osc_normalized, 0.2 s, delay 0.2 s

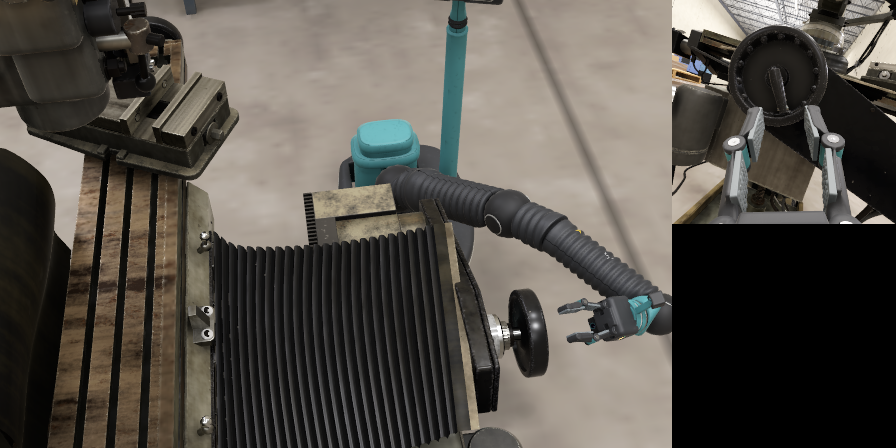R 758 195 861, 27 -86 43, -92 -10 37, 39. Camera 1580 -246 2106, -67 3 -74, 11 99 -5

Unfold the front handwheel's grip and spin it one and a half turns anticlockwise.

[0.019, -0.048, 0.016, -0.020, 0.040, -0.016, 0.28]
